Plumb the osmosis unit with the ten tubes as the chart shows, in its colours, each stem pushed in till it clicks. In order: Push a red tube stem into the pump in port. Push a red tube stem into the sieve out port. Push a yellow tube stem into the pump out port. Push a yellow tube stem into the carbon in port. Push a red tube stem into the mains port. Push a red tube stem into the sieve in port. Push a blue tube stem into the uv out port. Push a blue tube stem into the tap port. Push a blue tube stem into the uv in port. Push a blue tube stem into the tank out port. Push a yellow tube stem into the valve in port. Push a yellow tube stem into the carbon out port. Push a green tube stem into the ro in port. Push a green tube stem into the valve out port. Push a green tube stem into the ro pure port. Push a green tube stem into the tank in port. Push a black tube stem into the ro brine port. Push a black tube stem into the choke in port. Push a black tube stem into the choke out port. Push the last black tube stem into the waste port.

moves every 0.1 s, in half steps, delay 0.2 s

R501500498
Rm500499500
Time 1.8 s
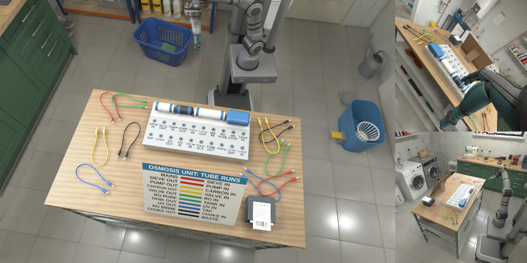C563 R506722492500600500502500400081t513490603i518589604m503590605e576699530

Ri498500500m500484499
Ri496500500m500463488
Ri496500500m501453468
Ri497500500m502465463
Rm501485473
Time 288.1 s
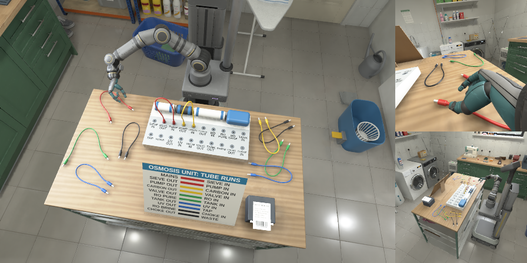C563 R401784449561560448435500424018t513518605i513561605m505536562e459732516

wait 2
R521512479500496500500
R540524461500492500500
R548536455500492500500
R539536465
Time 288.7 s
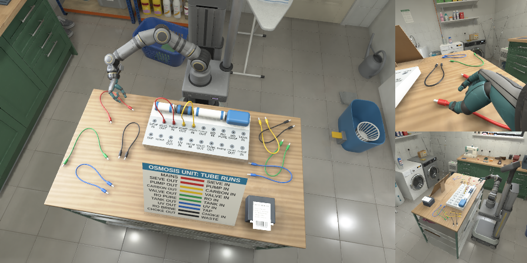C563 R403785447561560449436500423018t513518605i513561605m505536562e459732516

R524534480500498500500
R514528487
R506522493
R503516497
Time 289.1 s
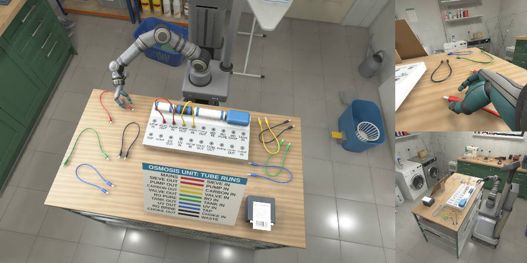C563 R410792442563560451438500421018t513518605i513561605m505536562e459732515

R501510498
hold
Ri500499500
hold
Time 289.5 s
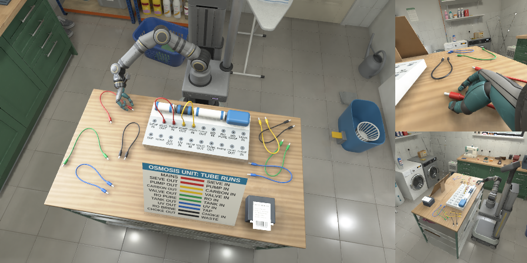C563 R410794441563560451438500421018t514518605i513561605m505536562e458733515

Rt498501499i499499500
Rt498504500i499497500
Rt498505500i499495500
Rt499505500
Rt499505500i500494500
R502504501t499505500i500493500
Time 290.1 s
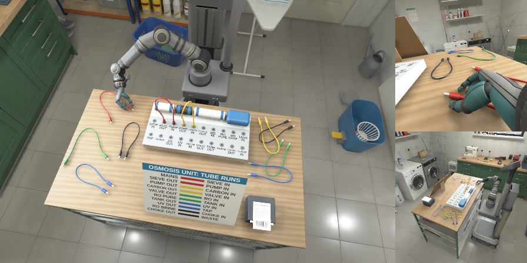C563 R410794441563560450438499421014t514522605i513559606m505536562e458733515

Rt499505500i500493500
Rt499505499i500491499
Rt499506500i500490499
Ri500491499
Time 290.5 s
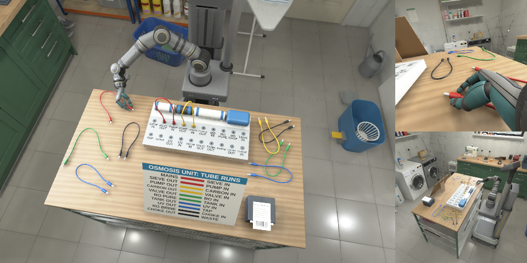C563 R410794441563560450438499421006t514527605i513554606m505536562e458733515

Rt500503499i501493498
Rt500512495i502485494m500500498
Rt501520491i504478490m500500497
Rt501523490i504477489
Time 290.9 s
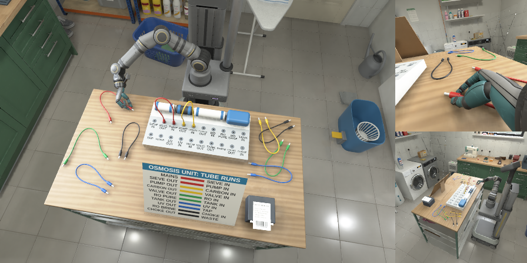C563 R410794441563560450438499421003t514528605i513550606m505536562e458733515

Rt502523490i505477489m500500497
hold
Rt501522491m500500497
hold
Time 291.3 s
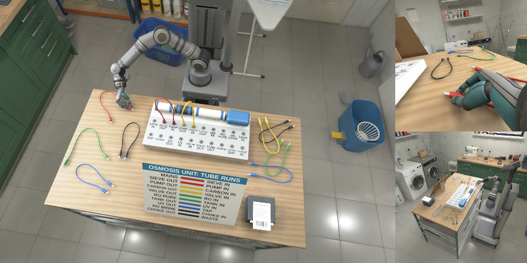C563 R410794441563560450438500421001t514529604i513549606m505537557e458733515

hold
R500482500m500500498
R500456500
R502418501t501520492i504480491m500500498
R502392501t501513496i503486495m500501498
R506376502497500497500t500510497i502489496
